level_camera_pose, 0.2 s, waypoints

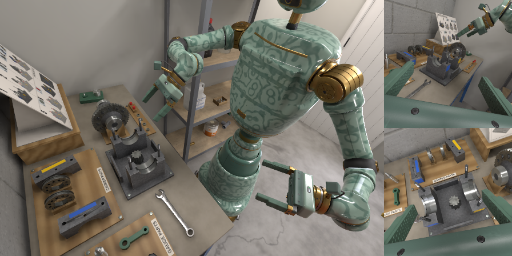R -105 413 531, -61 71 -35, -49 1 87, 110. L 254 431 274, -91 7 41, 41 -1 91, 110. Base. Camera 1501, 8 68 73, 99 -11 0
R474603383439571465451501587110 L563608319409507541541499591110 B500500500

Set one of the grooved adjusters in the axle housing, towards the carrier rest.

L563608318 B527486508
